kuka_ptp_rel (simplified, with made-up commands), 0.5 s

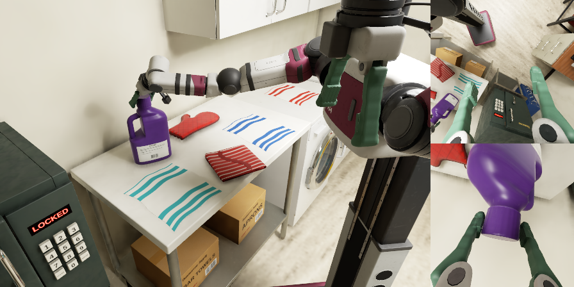R joints 65 23 31 -11 -68 49, 683 -439 270, 46 -49 -74, 73 68 0, 65. L joints 16 146 102 -33 96 -169, 270 287 540, 0 0 -100, 0 100 0, 100. Torso joints 927. Camera 472 628 727, -6 -84 -54, -100 8 -2

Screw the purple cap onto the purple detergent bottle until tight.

R: PTP_REL {A1 -0.31, A2 0.11, A3 0.62, A4 0.26, A5 -0.19, A6 -0.33}
R: GRIP(79.9)
L: PTP_REL {A1 -0.12, A2 0.30, A3 0.07, A4 0.24, A5 -0.20, A6 -0.15}
